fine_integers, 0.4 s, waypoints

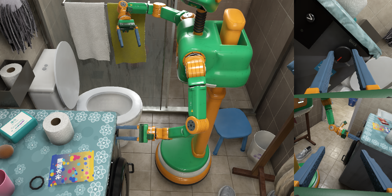R 361 -103 1010, -25 88 -41, 93 34 16, 80. L 397 283 785, 100 0 -1, 1 -65 76, 39. Camera 240 937 1751, 2 -67 -74, -100 -4 0
36091,-10331,100969,-11264,-17970,-9238,8000,39696,28297,78512,17225,7866,17017,3926

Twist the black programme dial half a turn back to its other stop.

36079,-10298,100973,-11264,-17981,-9244,8000,39672,28315,78478,13935,10816,13808,2930
